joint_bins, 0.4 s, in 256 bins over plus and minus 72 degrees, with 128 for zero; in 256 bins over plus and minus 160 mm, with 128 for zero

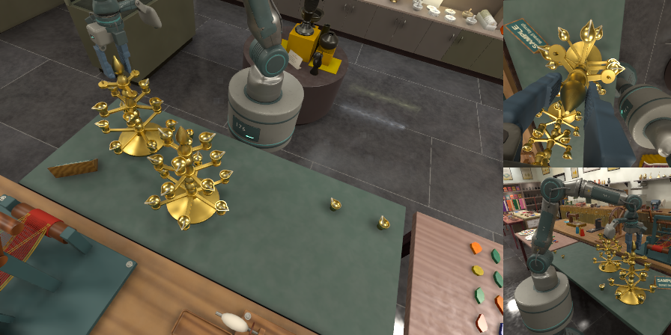R joints 34 17 92 1 71 -115, 465 -293 325, 0 1 -100, -99 17 0, 43. Torso joints 158. Base. Camera 921 423 878, -53 -25 -81, -54 84 9

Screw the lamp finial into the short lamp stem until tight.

129 131 124 128 130 49 121 128 128 128 128
